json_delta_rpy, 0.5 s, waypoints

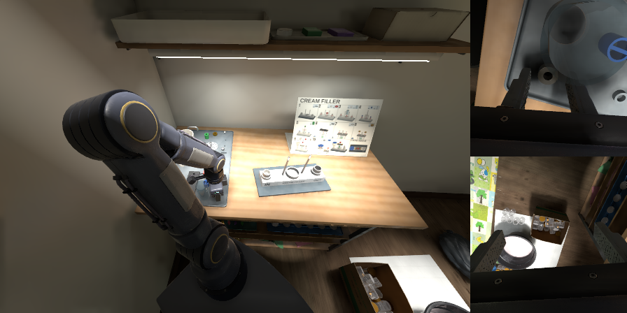R 326 -344 242, 0 0 -100, 47 88 0, 110. L 231 349 28, 0 1 -100, 57 82 0, 43. Base. Head 43 47. Camera 29 54 647, 50 46 -73, 68 -73 0

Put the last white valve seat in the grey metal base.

{"right": {"position": {"x": -0.1, "y": -0.5, "z": 0.5}, "rotation": {"roll": 0.2, "pitch": -0.3, "yaw": 0.1}}, "left": {"position": {"x": -0.6, "y": 0.0, "z": -4.9}, "rotation": {"roll": 0.0, "pitch": -0.1, "yaw": 0.1}, "grip": 0.15}, "base": {"forward": 0.1, "left": 0.0, "turn_left": 0.0}}
